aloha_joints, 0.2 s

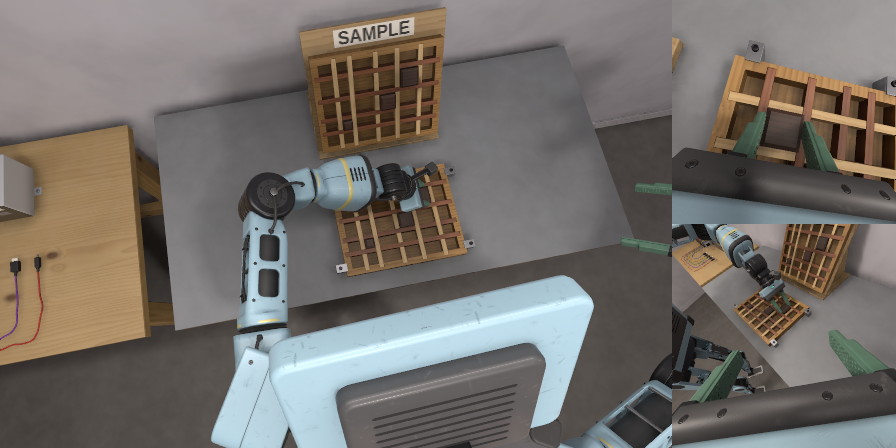R joints 78 46 -30 68 -69 102 -57, 531 -314 349, 5 82 -58, 100 -9 -3, 110. L joints 94 27 -113 85 -91 30 -2, 546 59 44, 28 -49 -83, -87 -50 0, 46. Torso joints 509. Base. Camera 159 180 1113, 21 7 -98, 32 -95 0
[1.648, 0.480, -1.971, 1.477, -1.593, 0.524, -0.043, 0.42, 1.358, 0.797, -0.530, 1.193, -1.207, 1.775, -1.000, 1.00, 0.509, 0.000, 0.000, 0.000]

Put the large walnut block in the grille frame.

[1.643, 0.475, -1.971, 1.469, -1.592, 0.525, -0.047, 0.33, 1.359, 0.797, -0.531, 1.192, -1.208, 1.775, -1.001, 1.00, 0.509, 0.000, 0.000, 0.000]
